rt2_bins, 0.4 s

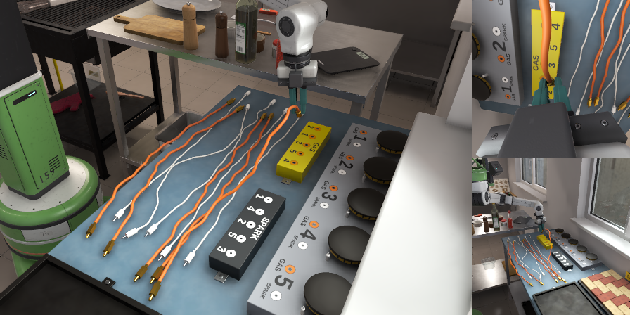R 843 197 146, 14 -1 -99, -95 -27 -13, 13. Base. Camera 1152 -726 721, -37 70 -61, 88 48 1

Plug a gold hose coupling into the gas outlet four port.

0 140 95 122 72 120 147 254 128 128 128
